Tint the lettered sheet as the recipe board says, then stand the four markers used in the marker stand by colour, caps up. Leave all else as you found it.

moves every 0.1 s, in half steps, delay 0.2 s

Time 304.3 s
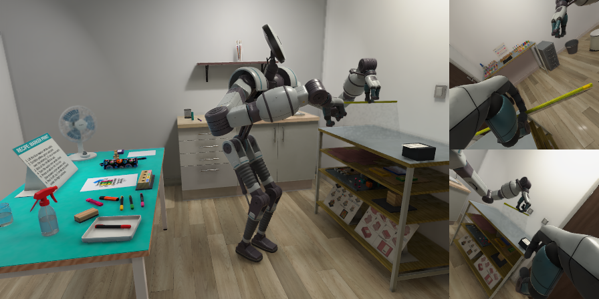C516 R639570601530593522576463554012t524535633i526581635m509554593e501563583 L716560694499600500490500600000t525452633i529435636m509445579e703578807

hold
hold
hold
hold
hold
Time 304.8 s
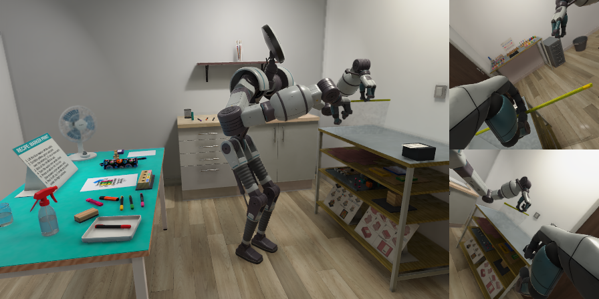C516 R646570607529593524572462558012t524535633i526581635m509554593e506563582 L718560704499600500485500599000t525452633i529435636m509445579e699578814

hold
hold
hold
hold
hold
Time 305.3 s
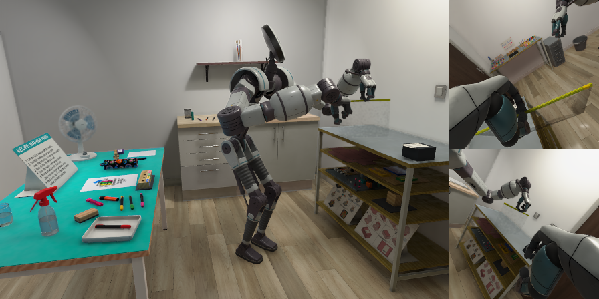C516 R646570608529593524572462558012t524535633i526581635m509554593e506563582 L718560705499600500485499599000t525452633i529435636m509445579e699578814

hold
hold
hold
L503500508
L509502519
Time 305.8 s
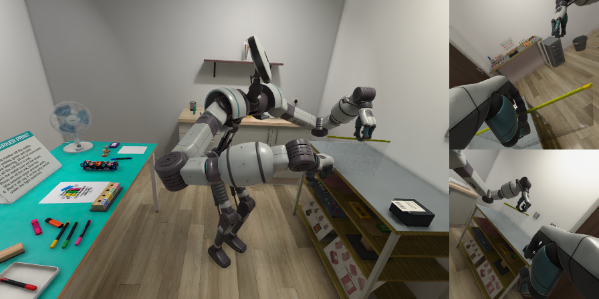C525 R599611429532593519580462547012t524535633i526581635m509554593e457604423 L683600514499600501499499600000t525452633i529435636m509445579e681619625

L526502534498498501500
L539504548
L548504562498498501500
L554506568497496499500
L555506572
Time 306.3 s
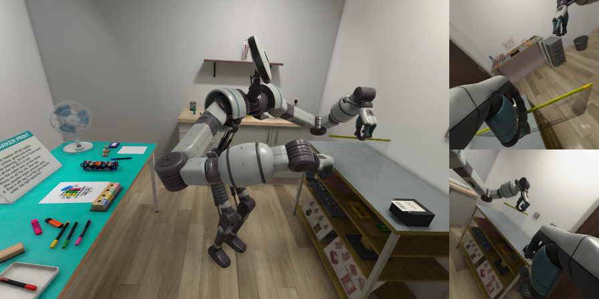C525 R599611429532593519580462547012t524535633i526581635m509554593e457604423 L690601522499600500498500600000t525452633i529435636m509445579e679618636

L556506574500496500500
L555506572500496500500e480492561
L557506572499496498500e478494556
L557506572497496499500
L558504574
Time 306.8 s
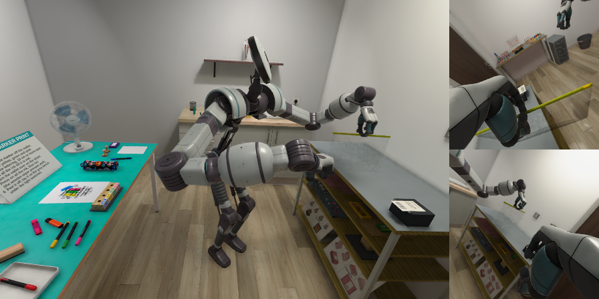C525 R599611429532593519580462547012t524535633i526581635m509554593e457604423 L705603541499600498494502600000t525452633i529435636m509445579e674616653

L555508572500498500500
L557506572500496500500
L557506572500496500500
L557506572499496498500
L555506572499496498500
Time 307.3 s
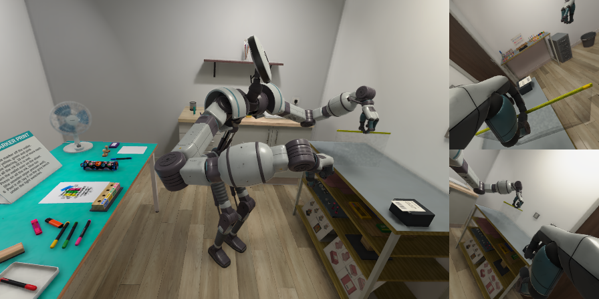C525 R599611429532593519580462547012t524535633i526581635m509554593e457604423 L720604560500600496491504600000t525452633i529435636m509445579e668613665

L555506572
L555506572500496500500e492500513
L557506572499496498500
L557508570499496498500
L557504572499496498500
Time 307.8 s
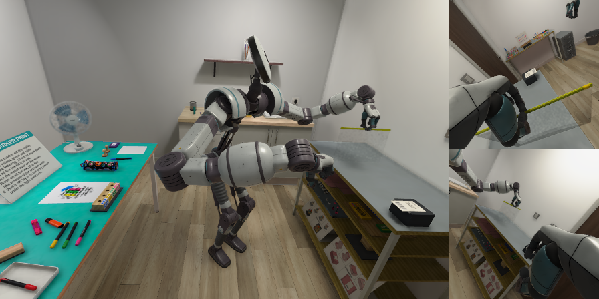C525 R599611429532593519580462547012t524535633i526581635m509554593e457604423 L735606579500600494488506599000t525452633i529435636m509445579e665613670

L555506572500496500500
L555508570500496500500
L552514563
L547522552499498498500
L537532536
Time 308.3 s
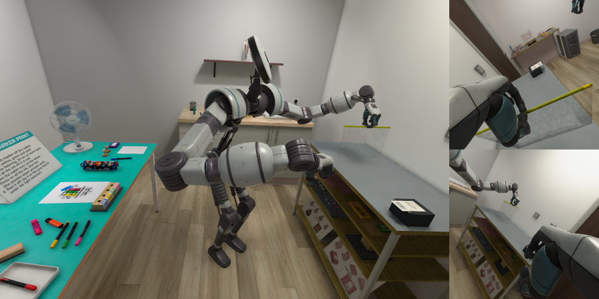C525 R599611429532593519580462547012t524535633i526581635m509554593e457604423 L752609599500600492485508599000t525452633i529435636m509445579e665610672

L528538520
L518534509
L511526501
L505518490
L501512478
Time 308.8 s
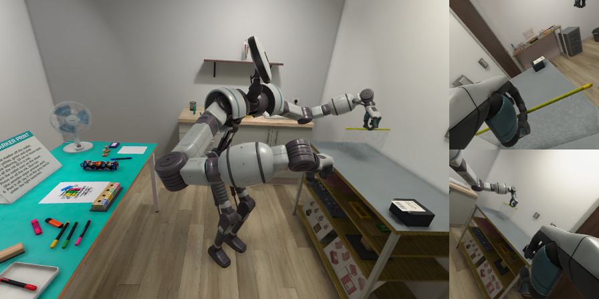C525 R599611429532593519580462547012t524535633i526581635m509554593e457604423 L758616604501600492484508598000t525452633i529435636m509445579e665612671

L500512462
L500516449
L501516439
L502516436
L503514434
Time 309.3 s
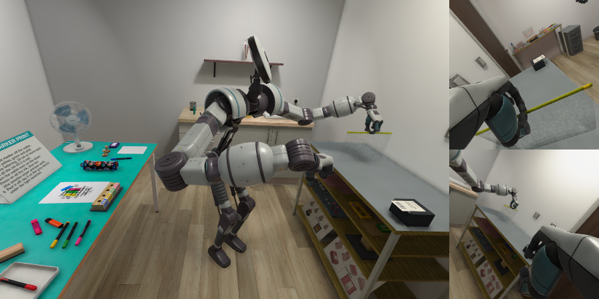C525 R599611429532593519580462547012t524535633i526581635m509554593e457604423 L759620596501600492484508598000t525452633i529435636m509445579e667614667

L501516432
L501518434
L501522434
L502526436500498500500
L502528436502498499500
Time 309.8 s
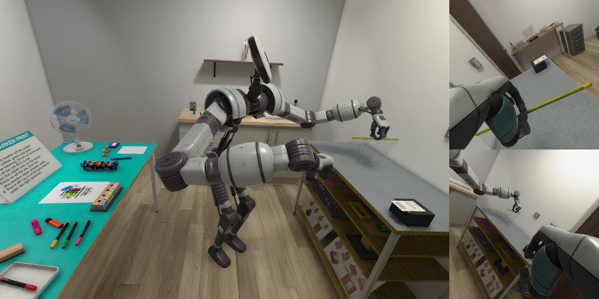C525 R599611429532593519580462547012t524535633i526581635m509554593e457604423 L759625578501600492484508598000t525452633i529435636m509445579e670617658

L501532439504500499500
L501536441508500499500
L502540442511500501500
L503542444513500500500
L501546447515500499500
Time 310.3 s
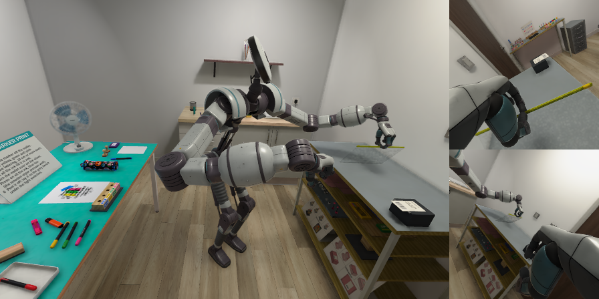C525 R599611429532593519580462547012t524535633i526581635m509554593e457604423 L759633562501600497484503599000t525452633i529435636m509445579e674621647

L500548449515500499500
L500550449516500499500
L501552451518500498500
L501556453519500500500
L500556456519500500500
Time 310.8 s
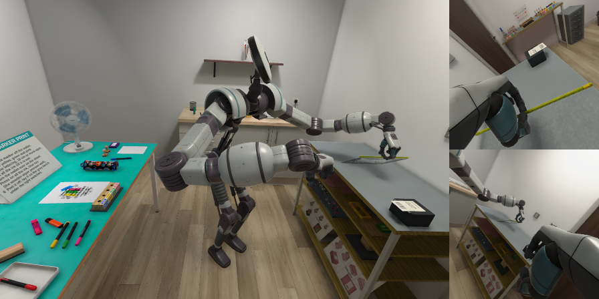C525 R599611429532593519580462547012t524535633i526581635m509554593e457604423 L759646549501599511484489598000t525452633i529435636m509445579e677623634

L501558460521500499500
L501558460521500499500
L502560461521500499500
L501560466521500499500
L499556471518500498500
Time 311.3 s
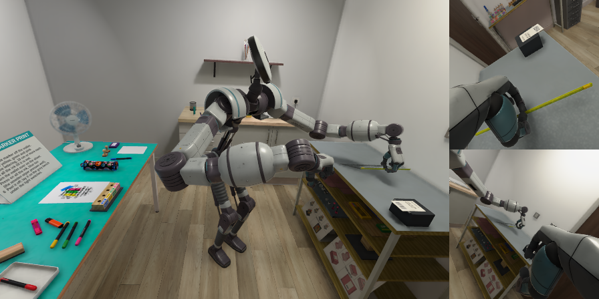C525 R599611429532593519580462547012t524535633i526581635m509554593e457604423 L760661538500596529484471594000t525452633i529435636m509445579e679624620

L501546477515500499500
L499534485510500499500
L501520489506500500500
L501510496
hold
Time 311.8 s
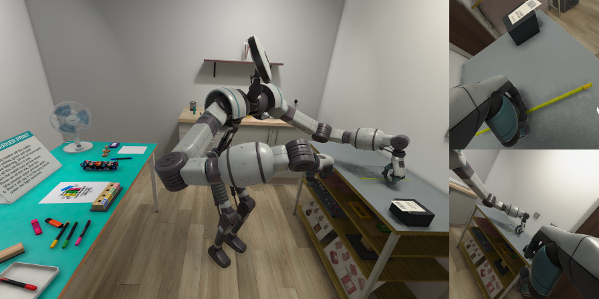C525 R599611429532593519580462547012t524535633i526581635m509554593e457604423 L760673532500591542484459590000t525452633i529435636m509445579e679625610

hold
hold
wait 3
L499500498
hold
hold
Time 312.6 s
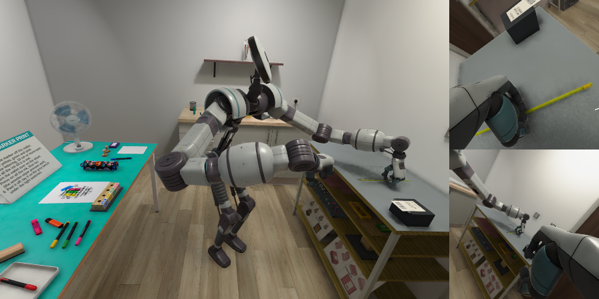C525 R599611429532593519580462547012t524535633i526581635m509554593e457604423 L760673532500590543484458589000t525452633i529435636m509445579e679625609

hold
Lt501495498i500504498
Lt500499500i500501500
Lt500501500i500499500
hold
Lt500501499i500499499
Lt500501500i500499500
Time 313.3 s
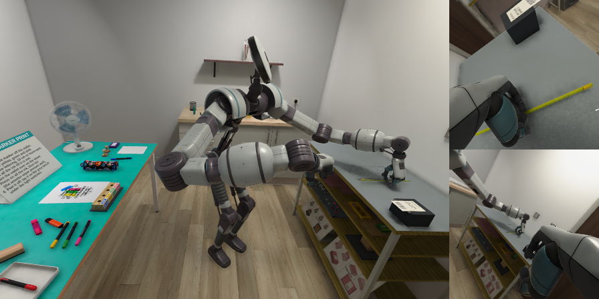C525 R599611429532593519580462547012t524535633i526581635m509554593e457604423 L760673532500590543484458589000t525454634i529433636m509445579e679625609

Lt501505500i500495500m500500501
Lt500509500i498489500m500501506
Lt500511501i498488500m500500507
Lt499507500i498491500m500500507
Lt499503500m500500507
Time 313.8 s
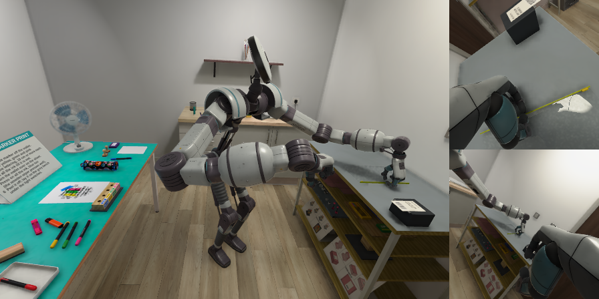C525 R599611429532593519580462547012t524535633i526581635m509554593e457604423 L760673532500591543484458589005t525460633i528425636m509445583e679625609

Lt499500499m500501506
L500500500497500499500
L500500500491500499500m500500502
L500502500483500499500i499500499
L502500499470500499500
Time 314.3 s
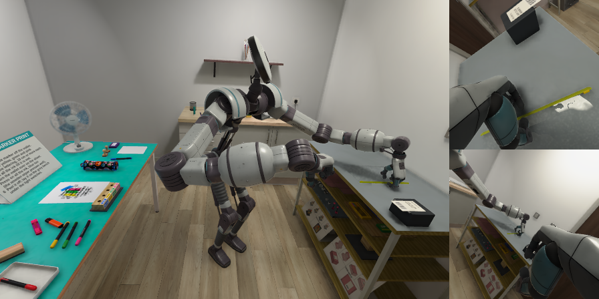C525 R599611429532593519580462547012t524535633i526581635m509554593e457604423 L760673532501591541484459590012t524464633i527419636m509446592e679626611

L501502502464500499500
L501502502460500499500
L500504500460500499500
L500506500462500500500
L501506496468500500500
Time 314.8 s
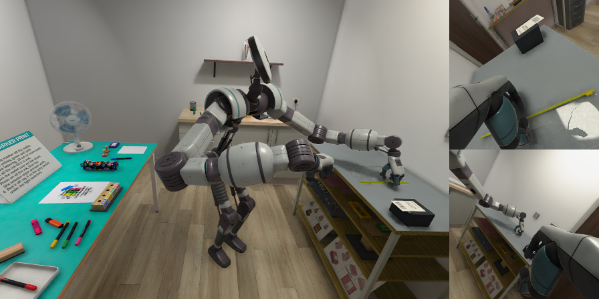C525 R599611429532593519580462547012t524535633i526581635m509554593e457604423 L760674530501599514484487598012t524465633i526419635m509446592e674633622

L500504487477500499500
L501502478485500499500
L501500470
L501488470
L500464475
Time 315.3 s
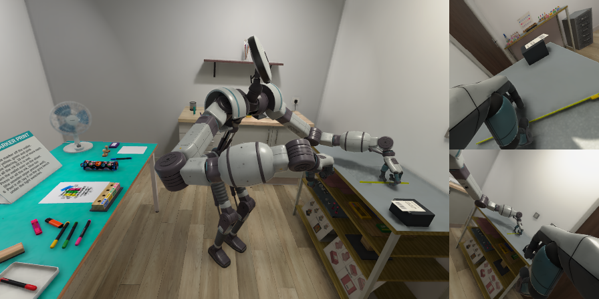C525 R599611429532593519580462547012t524535633i526581635m509554593e457604423 L760675527501600492484508598012t524465633i526419635m509446592e670638623

L501432485
L499408492
L499406496
L499430496
L499460498
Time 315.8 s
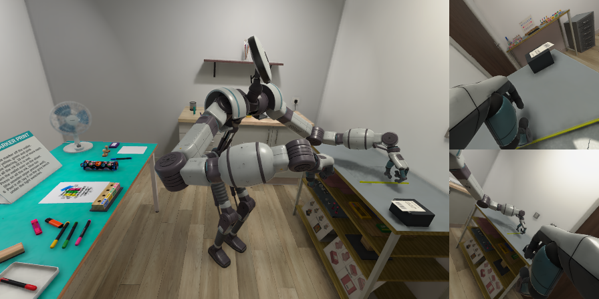C525 R599610429532593519580462547012t524535633i526581635m509554593e457604423 L760659522502600492484508598012t524465633i526419635m509446592e674632621

L500486500
hold
L502500499
hold
L498508507503500501500t500497500i500503500
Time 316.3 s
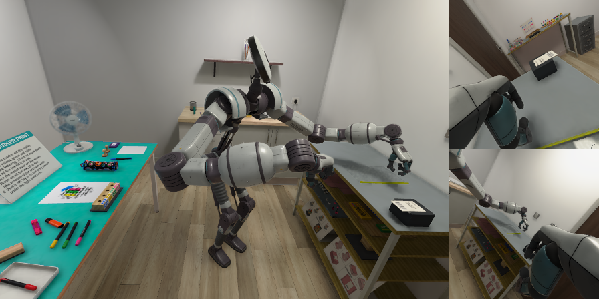C525 R599611429532593519580462547012t524535633i526581635m509554593e457604423 L760652521502600492484508598012t524465633i526419635m509446592e676631620

L497526522504498501500t500495500i500504500
L497546543507496502500i500504500
L495566561509494503500i500504500
L494576565511494503500i500504500
L495576561511494501500t500498500i500504500
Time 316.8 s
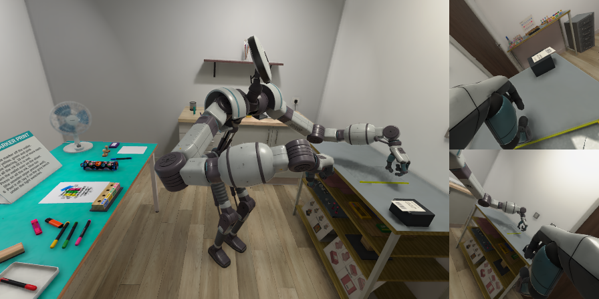C525 R599611428532593519580462547012t524535633i526581635m509554593e457604423 L759659528501600496482504598006t524460633i526423635m509446592e673633626

L497562543507496502500t500497500i500505500
L498550520t500497500
L499536504t500496500i500502500
L499526498t501500500
L499516498t501498499i501502499m500500499
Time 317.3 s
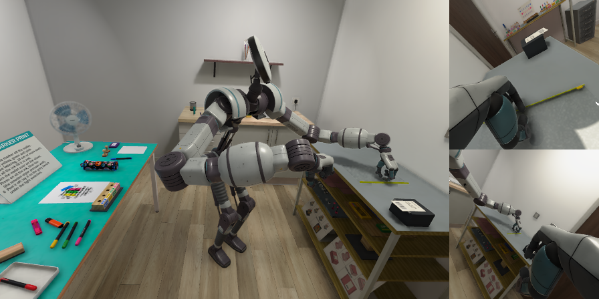C525 R599610429532593519580462547012t524535633i526581635m509554593e457604423 L758675539499600502478498598000t524457633i527429635m509446592e670637632

L499512498502500499500t501493497i501506498m500500496
Lt501488494i502510495
Lt501489495i501509496m500500496
Lt499503503i498494504m500500503
Lt499504503i498491505m500501504
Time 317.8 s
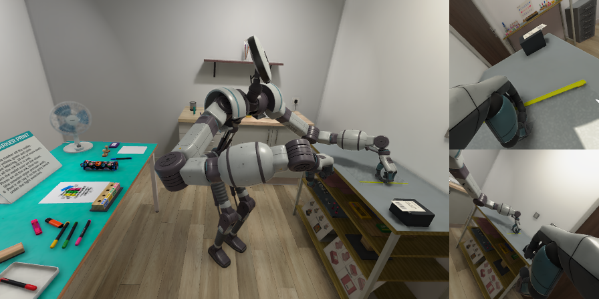C525 R599611429532593519580462547012t524535633i526581635m509554593e457604423 L758678539499600502478498598000t525451631i528435632m509446589e669637632

Li498490505
Li498491504m500500502
hold
L501506491
L501504485
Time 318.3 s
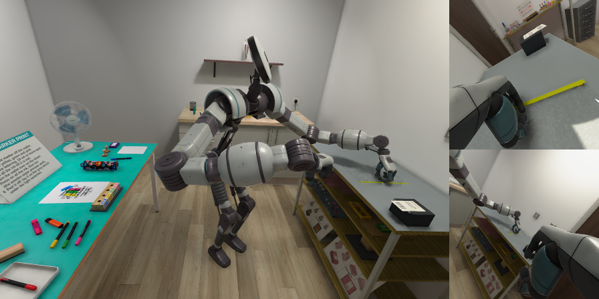C525 R599610429532593519580462547012t524535633i526581635m509554593e457604423 L758677539500600502478498598000t524454633i527430635m509446593e669637632

L501504477
L501504472i498494504
L501502470
L501500470i499494504
L500500468t501499500
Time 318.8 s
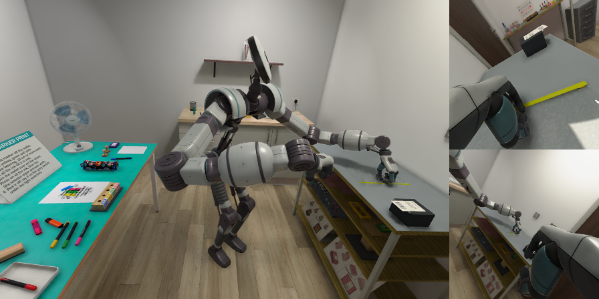C525 R599610429532593519580462547012t524535633i526581635m509554593e457604423 L759677535499600502478498598000t524455634i527429635m509446593e670637628

L500496468
L501476470t500499500i499496502
L500454475i499498501
L500442481i500501499
L499448490i501504498
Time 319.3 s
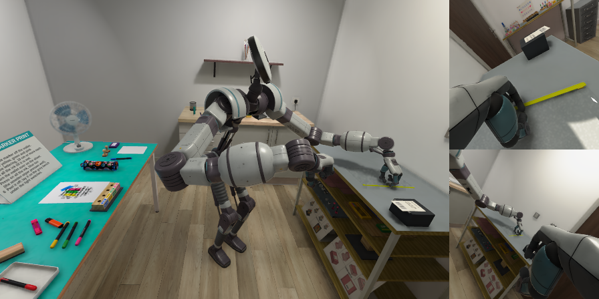C525 R599611429532593519580462547012t524535633i526581635m509554593e457604423 L759674528499600502478498598000t524454634i526425638m509446593e672636623

L501468496i501504498
L500490500
Li500502499
Li500501499
Lt500502500i500499499
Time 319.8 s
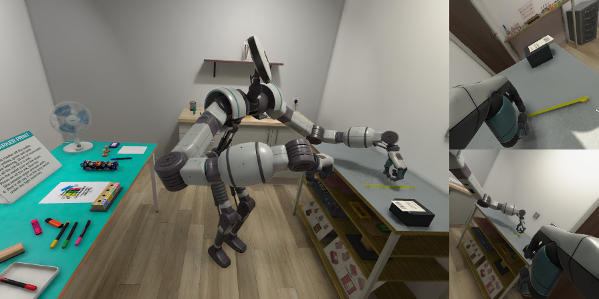C525 R599611429532593519580462547012t524535633i526581635m509554593e457604423 L758665526499600503478497598000t524454634i527429636m509446593e674633622

Lt500505500i499495500
Lt500509500i499492500
Li499492500
hold
Li500498500
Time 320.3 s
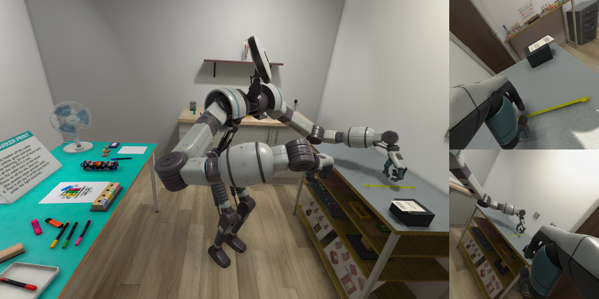C525 R599611429532593519580462547012t524535633i526581635m509554593e457604423 L758665526499600503478497598007t524461634i526422635m509446593e674633622

hold
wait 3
L502504499498500501500
L503510495496500499500
L501518491495502497500
L503524489493504498500
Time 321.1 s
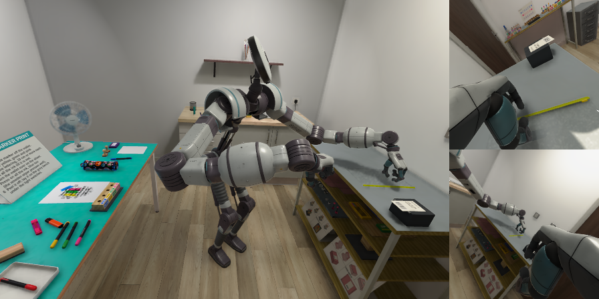C525 R599611429532593519580462547012t524535633i526581635m509554593e457604423 L759666526499600501478499598010t524463634i526420635m509446593e674634622

L503528489493504498500
L501530491493504498500
L500530494
L501528497
L500524500
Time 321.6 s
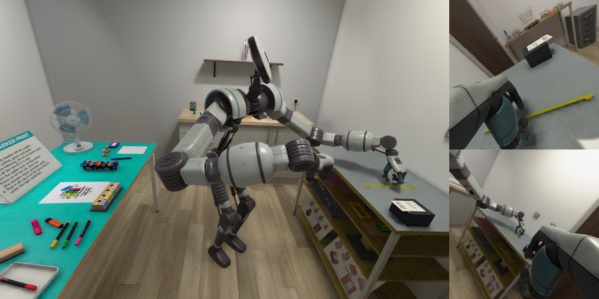C525 R599611429532593519580462547012t524535633i526581635m509554593e457604423 L759673523501600496481504598010t524463634i526420635m509446593e672637620

L501520502
L500514500
L500508500
hold
hold
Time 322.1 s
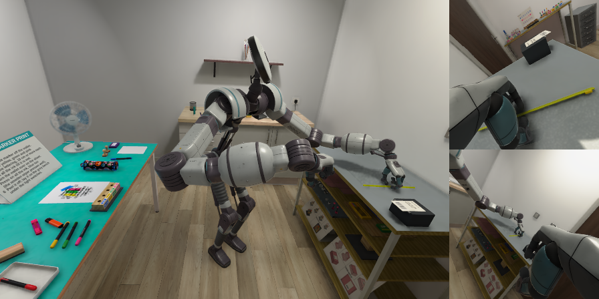C525 R599611429532593519580462547012t524535633i526581635m509554593e457604423 L759677523501600496481504598010t524463634i526420635m509446593e671639620

hold
Lt500495500i500504500
L500502500t500494500i500505500
Li500505500
Li501505500
Lt500498500i500505500
Lt500497500i500500499
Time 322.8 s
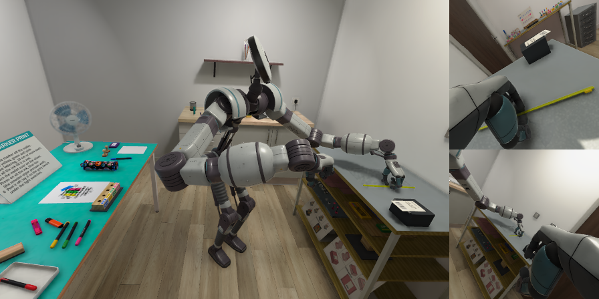C525 R599611429532593519580462547012t524535633i526581635m509554593e457604423 L759678523501600496481504598001t524457634i527426636m509446593e671639620

Lt500497500i500498500
Lt500496500i500498500
Lt500496499
Lt500496500
Lt500496500
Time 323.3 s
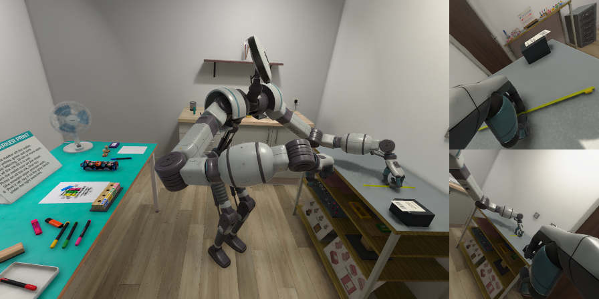C525 R599611429532593519580462547012t524535633i526581635m509554593e457604423 L759678523501600496481504598000t524453634i527426635m509446593e671639620

Lt500501500
Lt501498498i501504498m500500499
Lt501495497i501507497m500500496
Lt501494497i501507497
Lt500497499i500504499m500500496
